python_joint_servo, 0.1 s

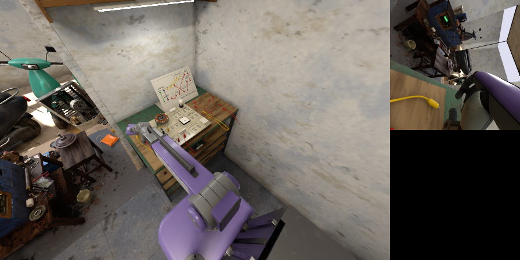R joints 0 78 90 31 -31 -86, 766 39 919, 51 -29 -81, 58 81 8, 6, tips 18 30 104, 18 66 105, 6 36 86, -9 32 78, -18 32 70. Torso joints 697. Base. Head -42 50. Camera 14 119 1673, 48 -43 -76, -67 -74 0
arm.servo_j([0.004, 1.368, 0.090, 0.543, -0.534, -1.498])
arm.gripper.move(0.006)
arm.move_thumb(0.018, 0.030, 0.104)
arm.move_index(0.018, 0.066, 0.105)
arm.move_middle(0.006, 0.036, 0.086)
arm.move_ring(-0.009, 0.032, 0.078)
arm.move_little(-0.018, 0.032, 0.070)
torso.move(0.697)
base.move(0.000, 0.000, 0.000)
head.move(-0.734, 0.866)

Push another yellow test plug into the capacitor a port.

arm.servo_j([0.018, 1.337, 0.089, 0.723, -0.514, -1.821])
arm.gripper.move(0.007)
